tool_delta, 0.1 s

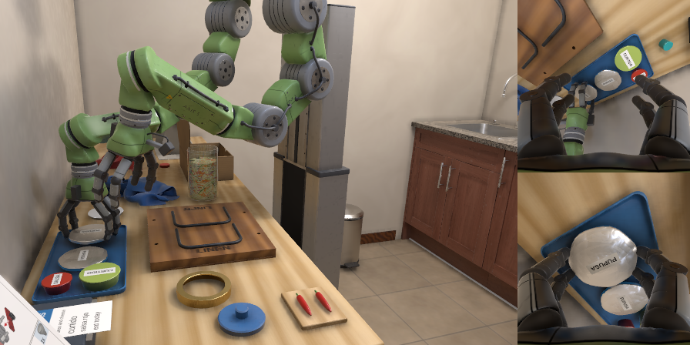R -414 433 925, 0 100 0, 99 0 -15, 92, tips 19 -55 147, 18 53 147, -18 52 147, -18 -54 147. L -273 274 789, -22 97 10, -35 2 -94, 92, tips 18 53 147, 18 -55 147, -18 -55 147, -18 55 147. Base. Camera 460, 1 28 96, 100 -2 0

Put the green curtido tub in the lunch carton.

R511496467500497501485t500510500i500483500m500484500r500517501 L503531545498512494499t500506500i500501500m500501500r500499500 B500500500
